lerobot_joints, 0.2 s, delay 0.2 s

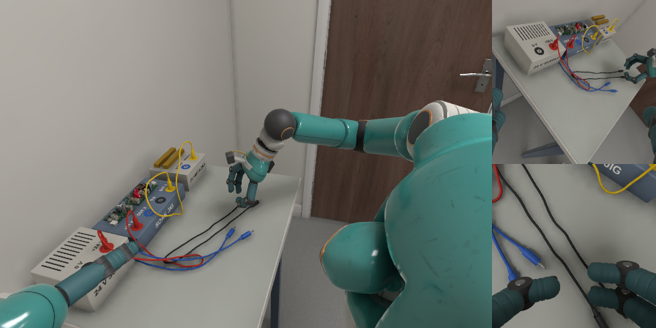R joints 27 62 -12 129 56 -89 102, 435 -289 81, 46 10 -88, 54 -82 19, 22, tips 0 -20 129, 12 19 130, -12 19 130. L joints 47 59 -3 114 -81 79 -73, 460 172 279, 32 -74 -59, -65 -63 43, 126, tips 0 75 145, 12 -74 147, -12 -74 147. Torso joints 480. Base. Camera 202 327 574, 27 -82 -51, -96 -29 -3
{"right_j1.pos": 26.7, "right_j2.pos": 61.9, "right_j3.pos": -11.5, "right_j4.pos": 129.2, "right_j5.pos": 55.9, "right_j6.pos": -88.7, "right_j7.pos": 102.0, "right_grip.pos": 18, "right_thumb_x.pos": 0.0, "right_thumb_y.pos": -20.3, "right_thumb_z.pos": 129.1, "right_index_x.pos": 11.5, "right_index_y.pos": 19.1, "right_index_z.pos": 130.1, "right_middle_x.pos": -11.5, "right_middle_y.pos": 19.2, "right_middle_z.pos": 130.4, "left_j1.pos": 46.8, "left_j2.pos": 59.4, "left_j3.pos": -2.7, "left_j4.pos": 114.4, "left_j5.pos": -81.4, "left_j6.pos": 79.2, "left_j7.pos": -73.5, "left_grip.pos": 100, "left_thumb_x.pos": 0.0, "left_thumb_y.pos": 75.1, "left_thumb_z.pos": 145.4, "left_index_x.pos": 11.5, "left_index_y.pos": -74.1, "left_index_z.pos": 146.5, "left_middle_x.pos": -11.5, "left_middle_y.pos": -74.1, "left_middle_z.pos": 146.5, "t1.pos": 480.1, "forward.pos": 0.0, "left.pos": 0.0, "turn_left.pos": 0.0}

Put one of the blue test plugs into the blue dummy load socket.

{"right_j1.pos": 47.4, "right_j2.pos": 63.8, "right_j3.pos": -30.9, "right_j4.pos": 121.0, "right_j5.pos": 75.1, "right_j6.pos": -101.6, "right_j7.pos": 92.9, "right_grip.pos": 18, "right_thumb_x.pos": 0.0, "right_thumb_y.pos": -20.2, "right_thumb_z.pos": 129.1, "right_index_x.pos": 11.5, "right_index_y.pos": 19.2, "right_index_z.pos": 130.1, "right_middle_x.pos": -11.5, "right_middle_y.pos": 19.1, "right_middle_z.pos": 130.4, "left_j1.pos": 46.8, "left_j2.pos": 59.4, "left_j3.pos": -2.6, "left_j4.pos": 114.5, "left_j5.pos": -81.4, "left_j6.pos": 79.2, "left_j7.pos": -73.5, "left_grip.pos": 100, "left_thumb_x.pos": 0.0, "left_thumb_y.pos": 75.2, "left_thumb_z.pos": 145.4, "left_index_x.pos": 11.5, "left_index_y.pos": -74.1, "left_index_z.pos": 146.5, "left_middle_x.pos": -11.5, "left_middle_y.pos": -74.1, "left_middle_z.pos": 146.5, "t1.pos": 479.7, "forward.pos": -0.1, "left.pos": 0.0, "turn_left.pos": 0.0}
